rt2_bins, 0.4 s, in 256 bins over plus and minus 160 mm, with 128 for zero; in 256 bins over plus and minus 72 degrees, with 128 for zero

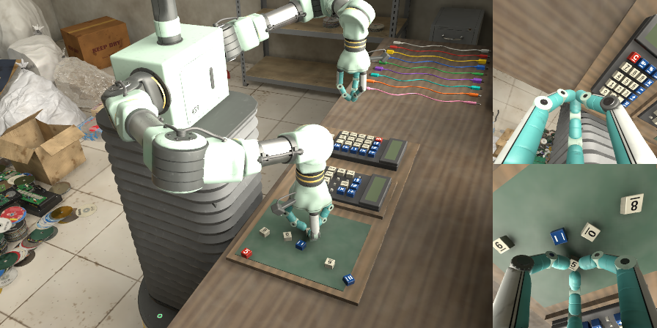R 490 -184 23, 0 1 -100, -55 84 0, 17, tips 0 -17 132, 14 8 133, -14 8 133. L 425 315 122, 0 0 -100, 88 -48 -1, 0, tips 0 9 147, 7 -2 147, -6 -3 147. Base. Camera 769 -892 744, -43 70 -57, 88 47 -8

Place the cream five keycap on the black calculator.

0 128 137 149 128 127 144 252 128 128 128 129 129 128 128 128 128 128 128 128 128 128 128 254 128 128 128 128 128 128 128 128 128 128 128 128
